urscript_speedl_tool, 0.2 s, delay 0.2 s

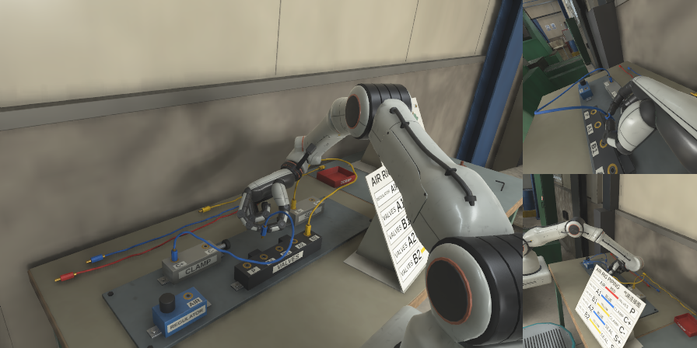R 34 536 807, 3 66 -75, -100 1 -4, 0, tips 21 51 154, 27 80 155, 8 57 91, -15 61 79, -31 60 72. Base. Camera 627, 2 42 91, 100 -5 0

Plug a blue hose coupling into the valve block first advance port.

speedl(in_tool([0.087, 0.012, -0.117, -0.04, -0.10, -0.05]), a=5)
rq_move(255)
set_thumb([0.000, 0.000, 0.000])
set_index([0.000, 0.000, 0.000])
set_middle([0.000, 0.000, 0.000])
set_ring([0.000, 0.000, 0.000])
set_little([0.000, 0.000, 0.000])
set_base([0.000, 0.000, 0.00])
